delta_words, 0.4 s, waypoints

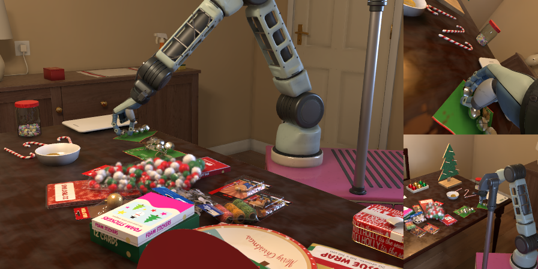R -246 366 1398, 0 100 -1, -98 0 22, 19, tips 12 21 105, 20 53 105, 5 52 105, -8 36 47, -18 35 43. Camera 387, 0 26 97, 100 -1 0

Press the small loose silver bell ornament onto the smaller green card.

R right 1 down 3 tipaway 0 open 2t500498500i500502500m500502500r500499501l501499501
